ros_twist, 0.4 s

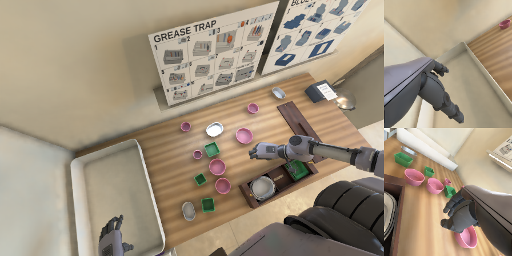R 185 -409 897, 10 10 -99, 67 73 14, 14, tips 15 32 125, 22 62 125, 5 61 125, -11 40 66, -27 38 59. L 224 271 1000, 12 0 -99, -99 0 -12, 96, tips 15 12 123, 26 -105 124, 5 -106 125, -16 -106 122, -40 -102 103. Base. Head -31 68. Camera 209 -30 1731, 33 -20 -92, -52 -85 0

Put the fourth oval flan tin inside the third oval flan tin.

right_twist: {linear: {x: 0.054, y: 0.003, z: -0.004}, angular: {x: -0.03, y: 0.05, z: -0.58}}
right_gripper: {position: 0.014}
right_thumb: {thumb_x: 0.000, thumb_y: 0.000, thumb_z: 0.000}
right_index: {index_x: 0.000, index_y: 0.000, index_z: 0.000}
right_middle: {middle_x: 0.000, middle_y: 0.000, middle_z: 0.000}
right_ring: {ring_x: 0.000, ring_y: 0.000, ring_z: 0.000}
right_little: {little_x: 0.000, little_y: 0.000, little_z: 0.000}
left_twist: {linear: {x: 0.000, y: 0.000, z: 0.000}, angular: {x: 0.00, y: 0.00, z: 0.00}}
left_gripper: {position: 0.096}
left_thumb: {thumb_x: 0.000, thumb_y: 0.000, thumb_z: 0.000}
left_index: {index_x: 0.000, index_y: 0.000, index_z: 0.000}
left_middle: {middle_x: 0.000, middle_y: 0.000, middle_z: 0.000}
left_ring: {ring_x: 0.000, ring_y: 0.000, ring_z: 0.000}
left_little: {little_x: 0.000, little_y: 0.000, little_z: 0.000}
cmd_vel: {linear: {x: 0.000, y: 0.000}, angular: {z: 0.000}}
head: {pan: 0.00, tilt: 0.00}
